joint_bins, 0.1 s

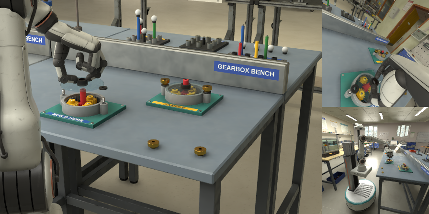R joints -46 0 107 -67 86 70, 498 251 92, 4 -3 -100, 81 -59 5, 12, tips 25 43 154, 25 87 156, 9 64 89, -14 60 80, -31 60 73. Torso joints 328. Base. Camera -458 -687 536, 76 53 -36, 57 -82 0

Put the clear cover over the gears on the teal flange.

128 128 128 128 128 129 0 128 128 128 128 128 128 128 128 128 128 128 128 128 128 128 128 128 128 128
